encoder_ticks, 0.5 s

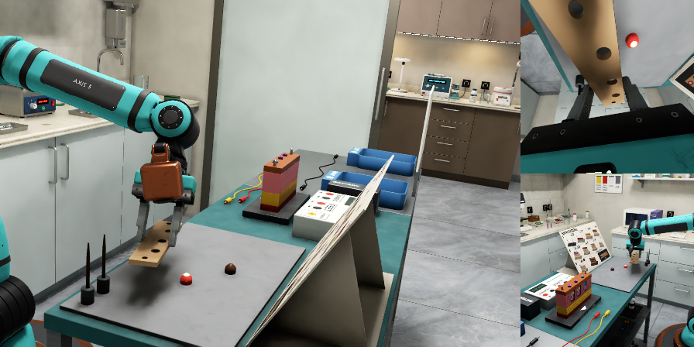R joints -13 -16 119 -29 74 88, 520 -2 97, 18 -44 -88, 92 39 0, 49. Camera 1084 -755 480, -42 87 -25, 88 46 10
1900,1870,3399,1714,2888,3046,49

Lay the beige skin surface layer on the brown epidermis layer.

1872,1847,3367,1730,2880,2905,30
